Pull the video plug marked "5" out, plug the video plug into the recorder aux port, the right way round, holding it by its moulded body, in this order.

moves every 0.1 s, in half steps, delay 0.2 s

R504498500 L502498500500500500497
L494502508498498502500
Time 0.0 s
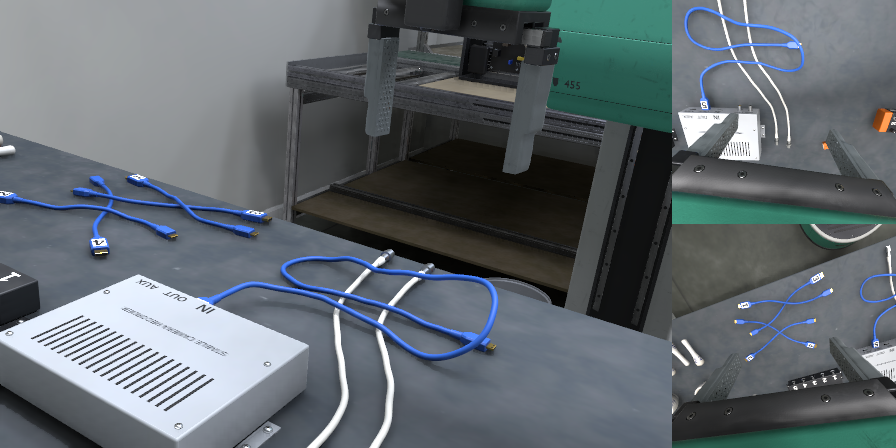C521 R448511469500600500575500434110e483439554 L523528370500600500575500434110e612480344

L477510519496498504494
L458520534494496506500
L442530545492494508495
L431534551490492507500
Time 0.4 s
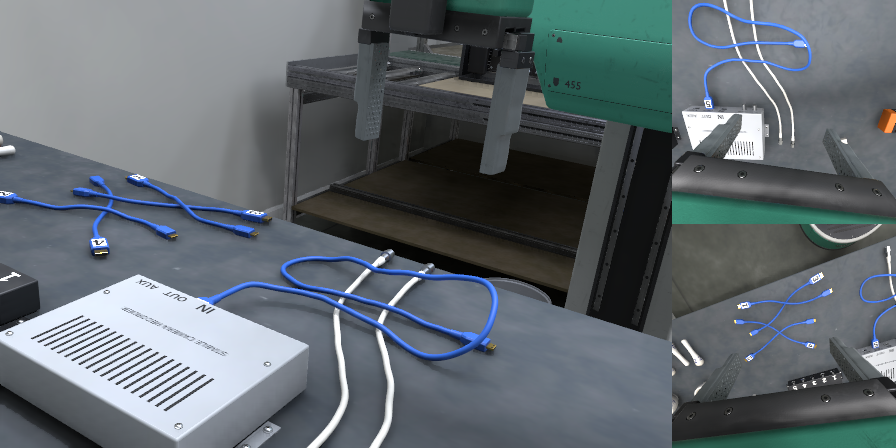C521 R449511468500600500575500434110e483439554 L519530373498600498576500435102e610481346

L429536552488492507495
L431538551488492509500
R504496500 L432540547489492509495
L432544543489494509500
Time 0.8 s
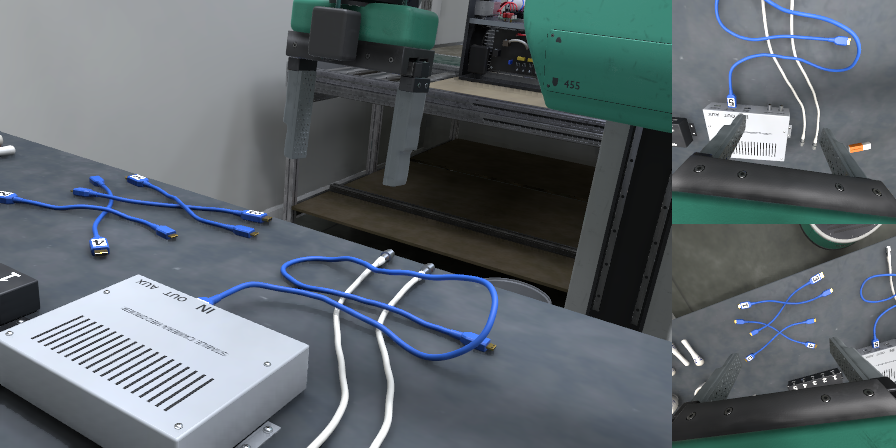C521 R448512469500600500575500434110e483439554 L506537382494599491579499439092e595483354

L434550539489494509497
L436556533489494509500
L441564525492494508500
L451566514496496506500
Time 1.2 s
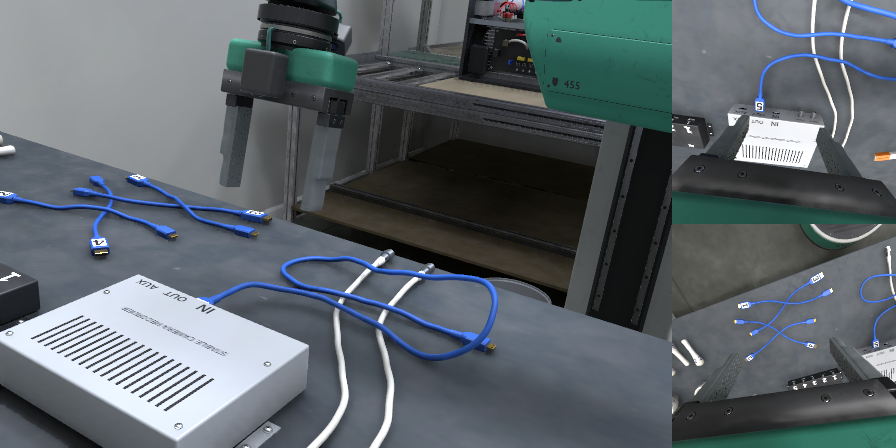C521 R448511469500600500575500434110e483439554 L488549393489598482583499444084e582487367

L464562502498500504500
L478550493
L490534491
L498518494
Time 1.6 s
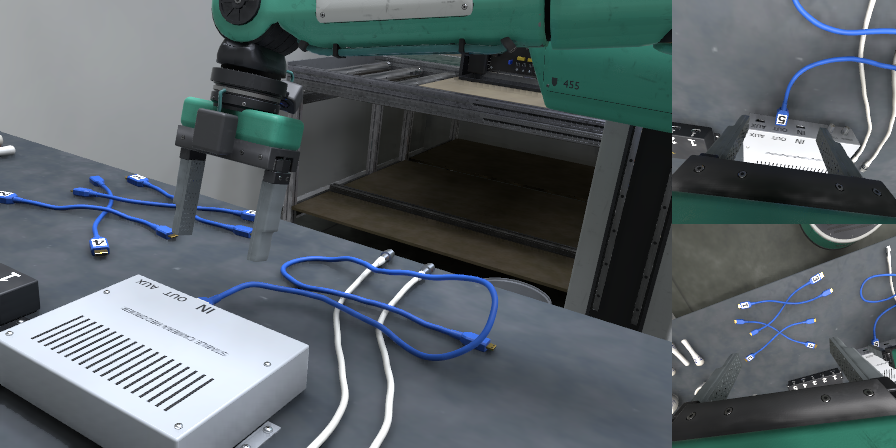C521 R448511469500600500575500434110e483439554 L478564395487597478584500446084e573495378

hold
hold
hold
hold
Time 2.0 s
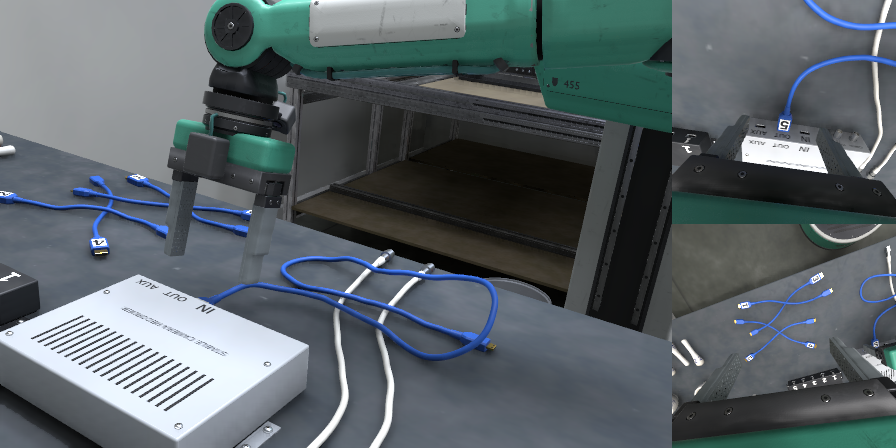C521 R448511469500600500575500434110e483439554 L476568394486597478584500446084e572499380

hold
L504496498
hold
L504496500
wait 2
L500508494500498500490
L497518486500498500475
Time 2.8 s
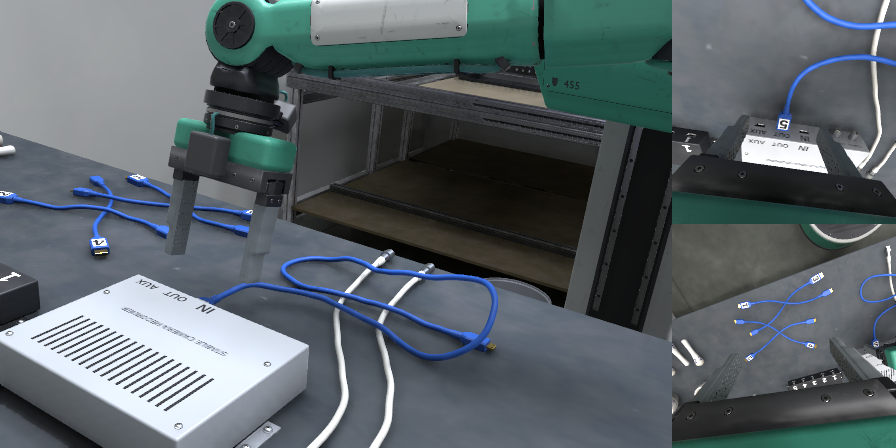C521 R448511469500600500575500434110e483439554 L477567394486597478584500446084e572498379

L495528484
L493530484500500500485
L495528488
L498524492500500502490
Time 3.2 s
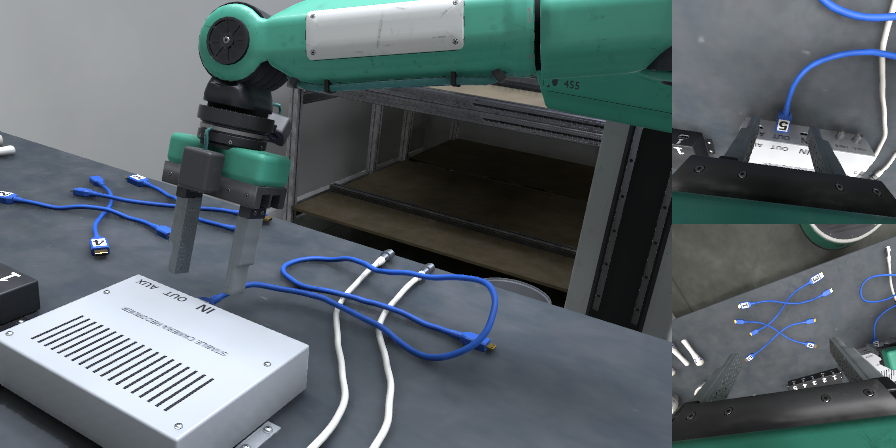C521 R448511469500600500575500434110e483439554 L476571391487597478585500447059e572501381

L500520496
L502514498500498500500
L502510500
L502506500
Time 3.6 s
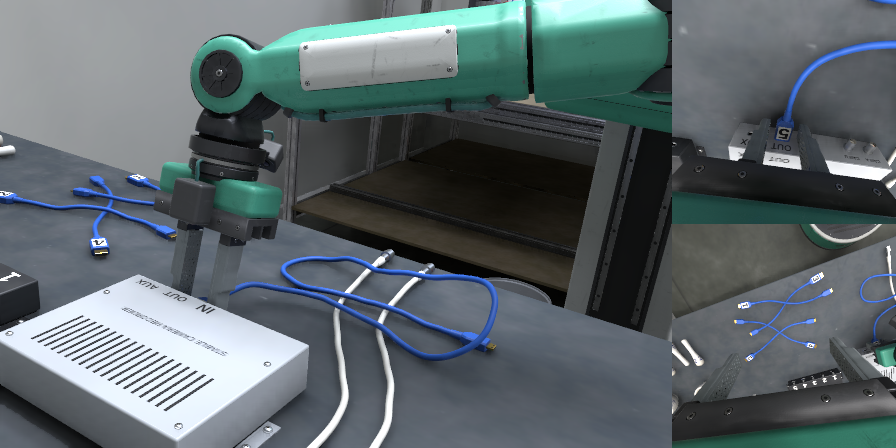C521 R448511469500600500575500434110e483439554 L474577389486597478585500447034e571504383

hold
hold
L504496500500500502466
hold
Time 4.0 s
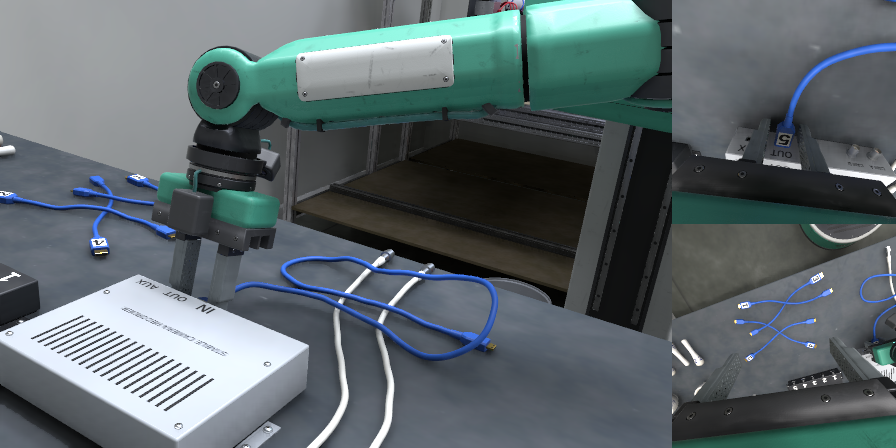C521 R448511469500600500575500434110e483439554 L474579389487597478585500447034e570505384

hold
L502498500
hold
hold
L504498502
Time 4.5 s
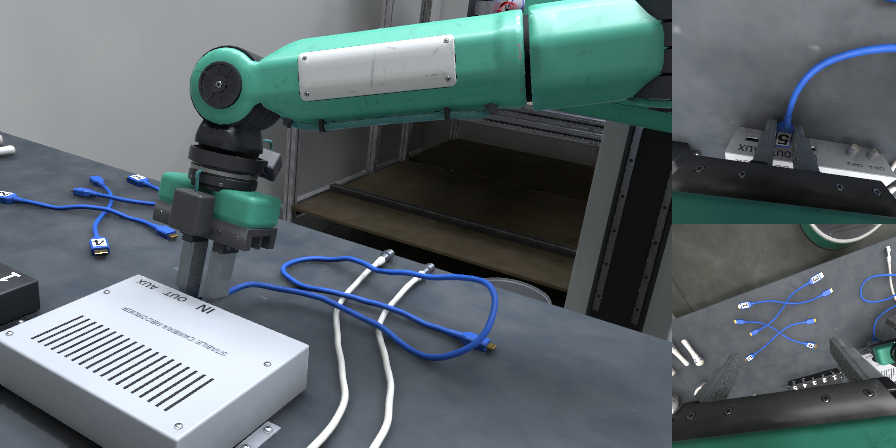C521 R448511469500600500575500434110e483439554 L474579389486597478585500447019e571505383

L508498506
L511498513
L513498517
L517498521
L517498525
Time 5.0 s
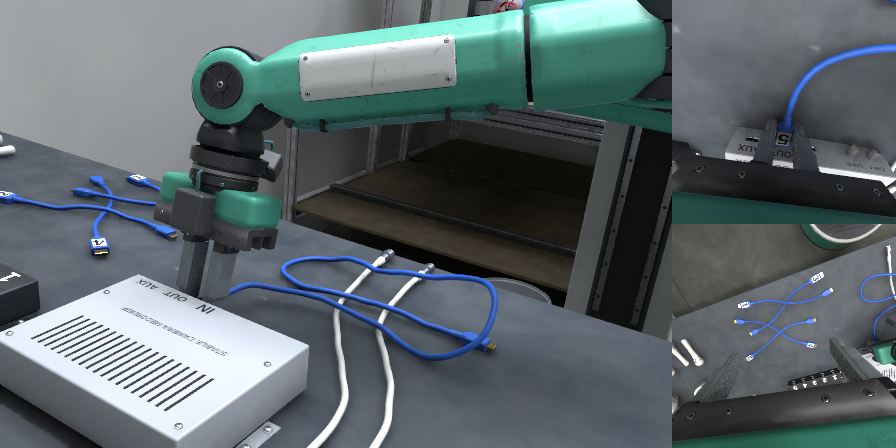C521 R448512468501600500575500434110e483439554 L474579389485596478585501447019e571505383

L509498520
L497498512
L487500511
L479498513
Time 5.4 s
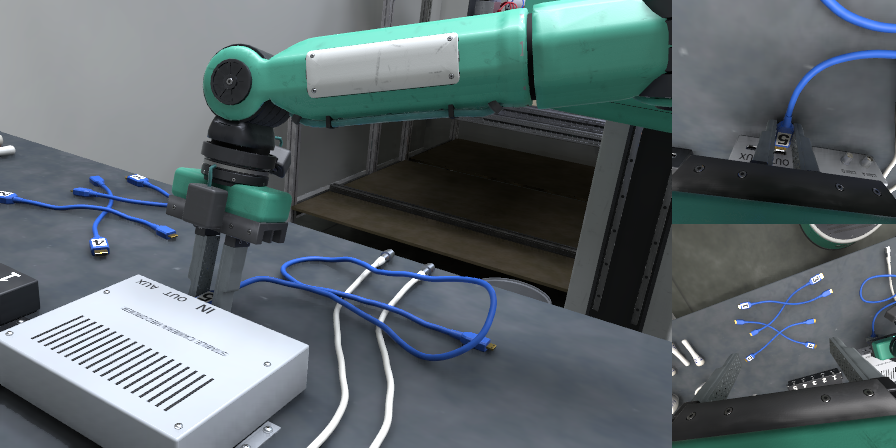C521 R449511469500600500575500434110e483439554 L476579393486597478585500447019e571505382

L477496513
L479496513
L484496509
L490496505
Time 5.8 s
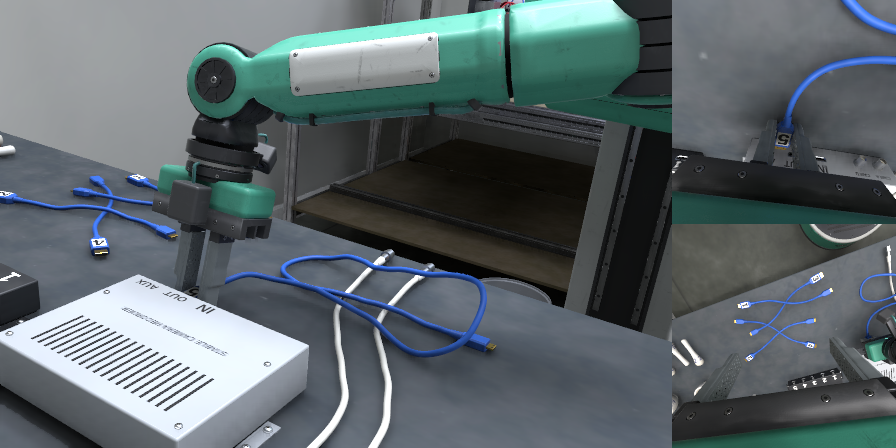C521 R448511468500600500575500434110e483439554 L472579396487597478585500447019e568506388

L496498502
hold
hold
hold
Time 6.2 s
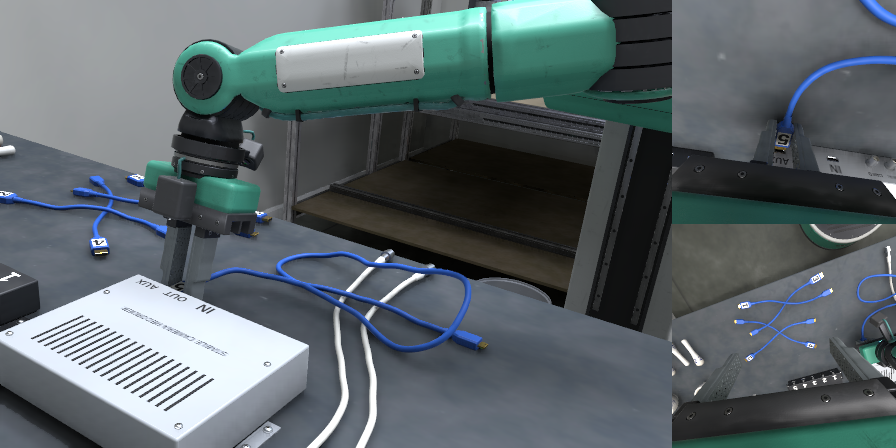C521 R448511469500600500575500434110e483439554 L468579397486597478585500447019e566506393

L502496498
L500496494
L498496492
L498498494
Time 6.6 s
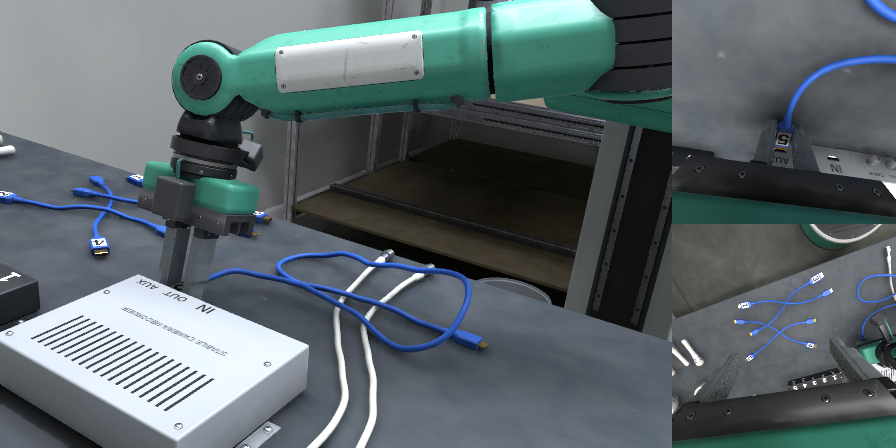C521 R448511469500600500575500434110e483439554 L468579396486597478585500447019e566506393

L498498494
L498496492
L497496490
L495496488
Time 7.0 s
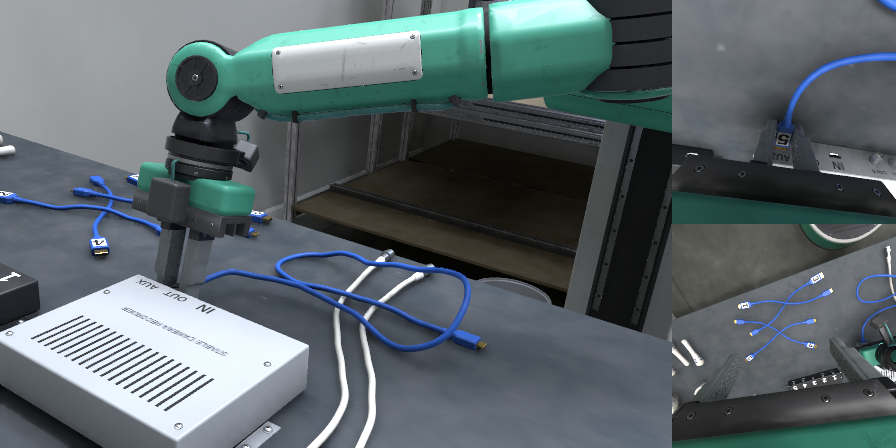C521 R449511469500600500575500434110e483439554 L467579395487597479585500447019e565506395

L493496486
L493496484
L491496482e493514518
L493496484e495518516
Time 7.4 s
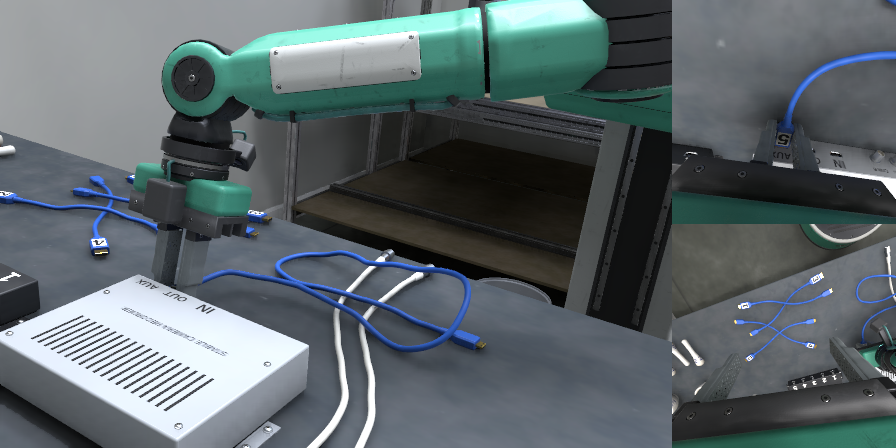C521 R449511469500600500575500434110e483439554 L467579395487597479585500448019e564507396

L495496486
hold
L498496492
L502498498
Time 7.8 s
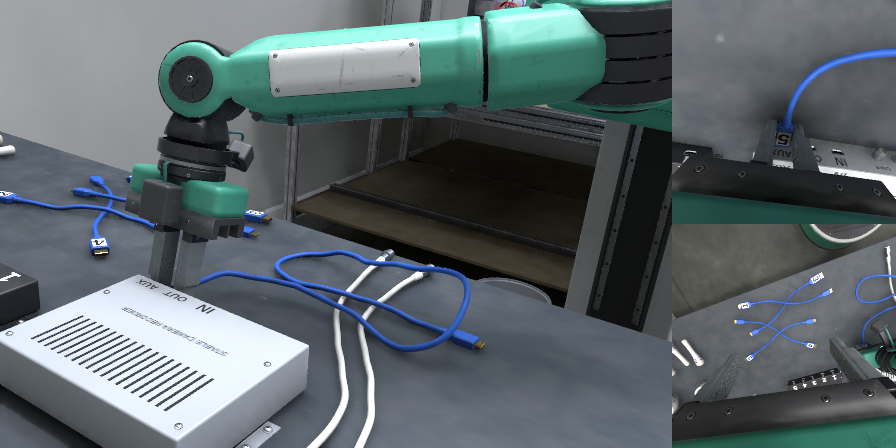C521 R449511469500600500575500434110e483439553 L467579394488597479585500447019e565509398

L504496502
L506496504
hold
hold
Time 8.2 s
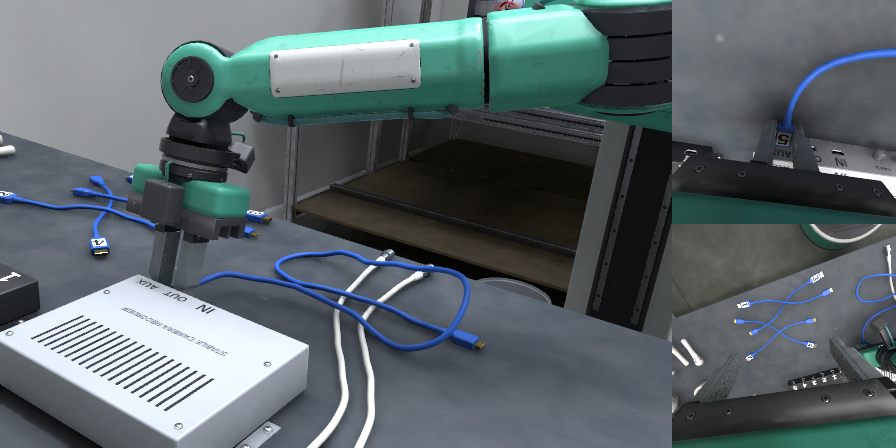C521 R448512468501600500575500434110e483439553 L467579394486597478585500447019e565509396

hold
hold
L504496502500500500510
L504496500500500500517
hold
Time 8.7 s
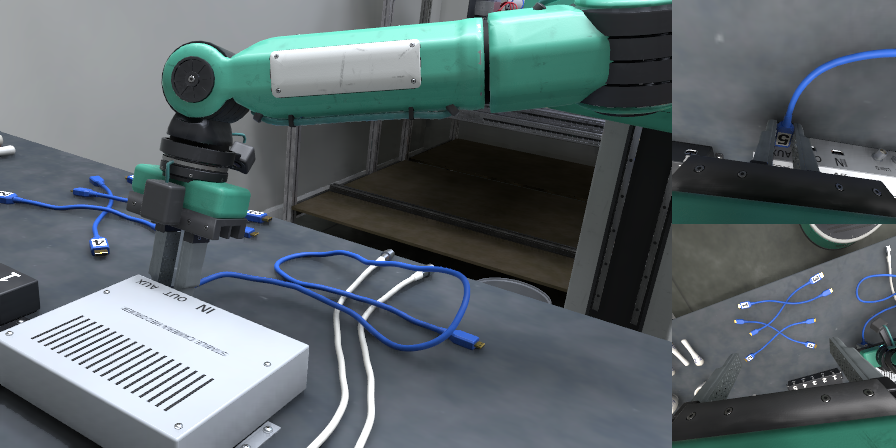C521 R448512468500600500575500434110e483439554 L467579394486597478585500447019e565509395

L504496500
L504490502
L504478502
L506466504
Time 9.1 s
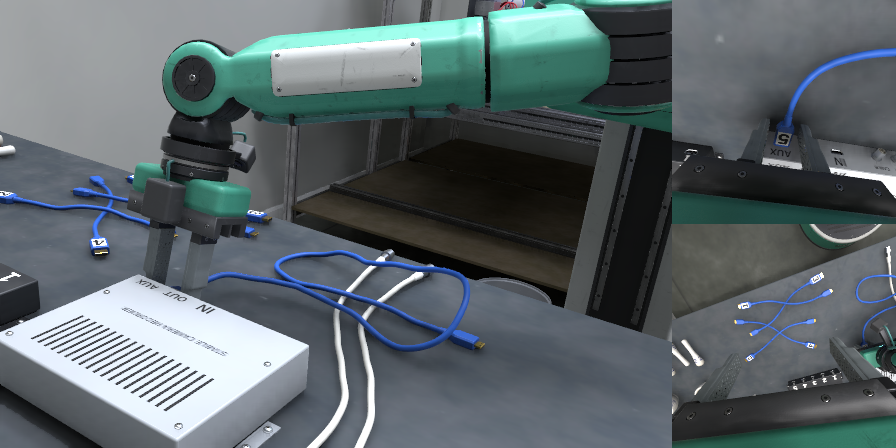C521 R448511469500600500575500434110e483439554 L467579394486597478585500447036e565509395

L510456507
L511446513
L515440517
L519434525
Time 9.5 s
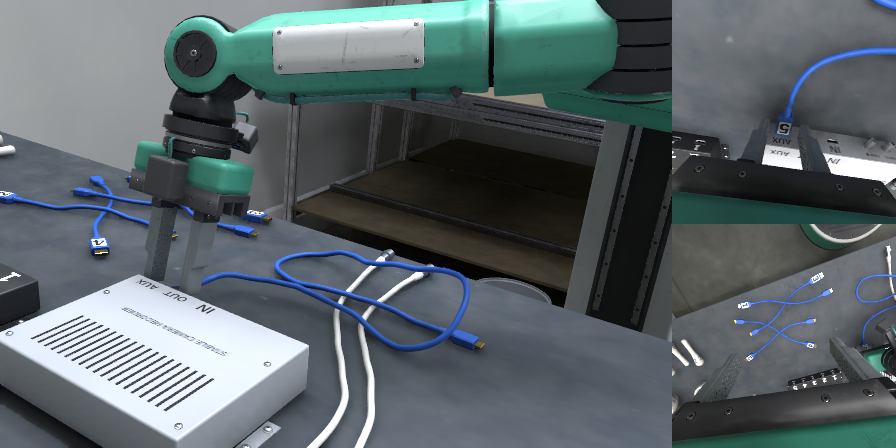C521 R448511469500600500575500434110e483439554 L467574395486597478585500447036e566505393

L521434527
L519448523
L513466517
L508484506
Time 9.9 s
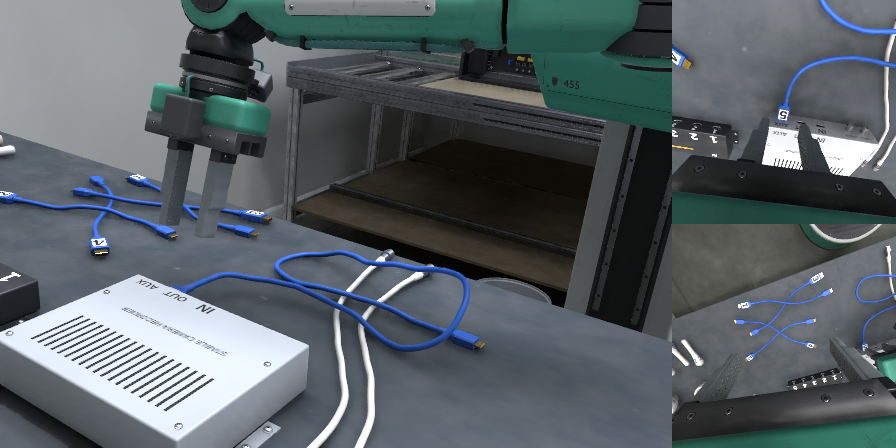C521 R448511469500600500575500434110e483439554 L470559400486597478585500447036e567498387

L504494502
hold
hold
hold
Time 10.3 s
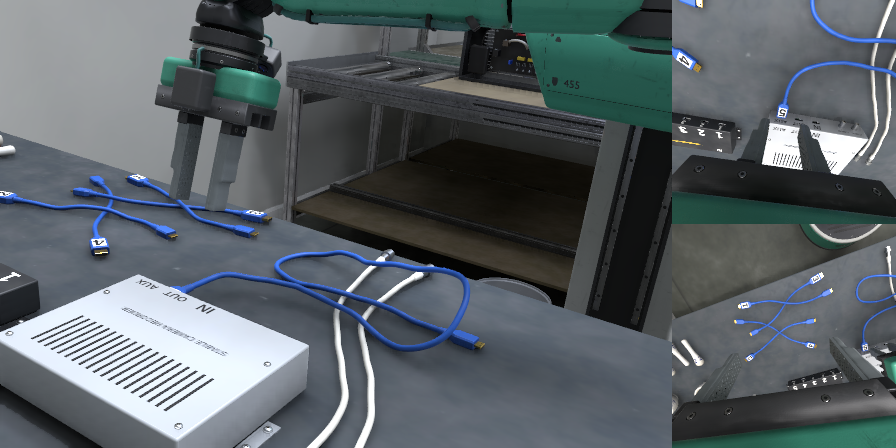C521 R448511469500600500575500434110e483439554 L472555402486597478585500447036e568495386

hold
hold
hold
hold
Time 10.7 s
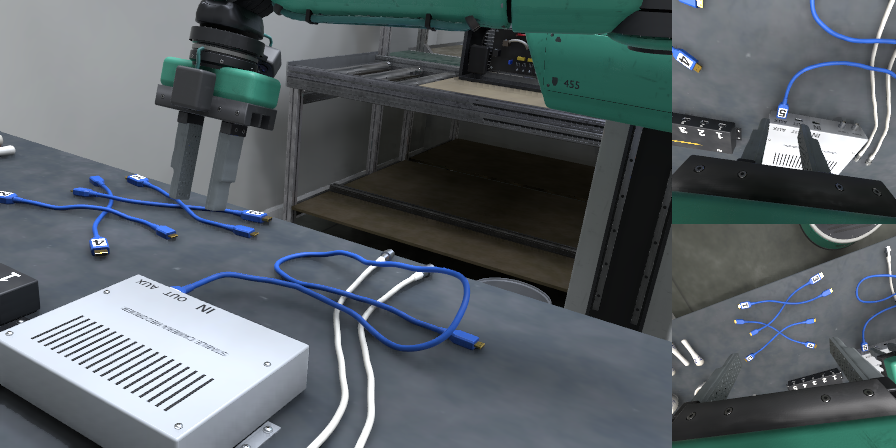C521 R448511469500600500575500434110e483439554 L472555402486597478585500447036e568495386

hold
hold
hold
hold
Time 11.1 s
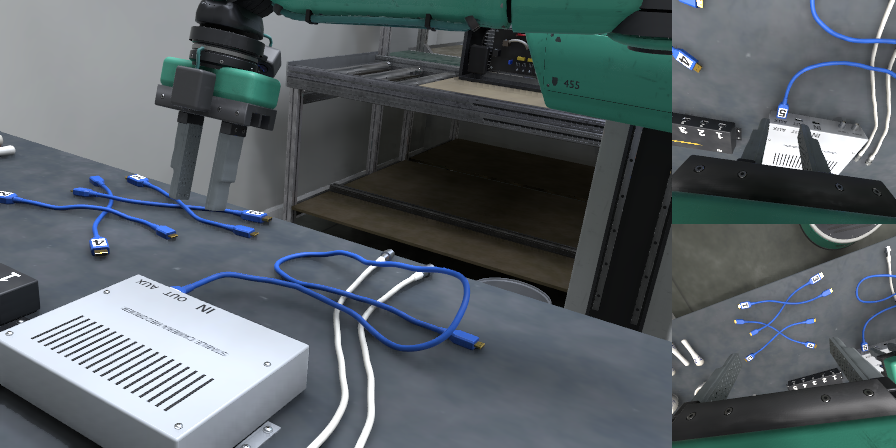C521 R448511469500600500575500434110e483439554 L472555402486597478585500447036e568495386

done
